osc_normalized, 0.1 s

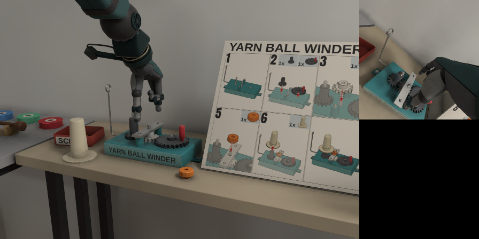R 648 -129 848, 0 -1 -100, 97 -23 0, 57, tips 15 -4 125, 15 93 126, 6 44 75. Base. Camera -150 -388 1062, 94 22 -27, 22 -97 -2

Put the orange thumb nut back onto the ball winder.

[-0.051, -0.052, 0.019, 0.002, -0.001, -0.021, 0.12, 0.000, 0.020, 0.001, 0.000, -0.030, 0.001, 0.000, 0.000, 0.000, 0.000, 0.000, 0.000]
